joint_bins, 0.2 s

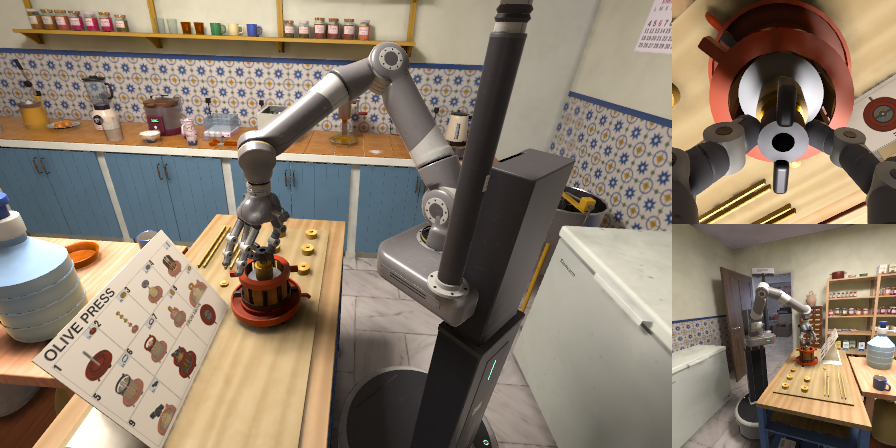R joints 2 37 67 111 -59 68 -34, 375 384 220, 0 3 -100, -15 99 3, 30, tips 0 -29 175, 30 98 176, 0 25 177, -30 96 176. Torso joints 808. Base. Camera -356 738 758, 66 -56 -49, -63 -77 3

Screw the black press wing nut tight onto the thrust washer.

124 122 121 129 136 122 171 26 128 128 128 128 128 128 128 128 128 128 128 128 128 128 128 128
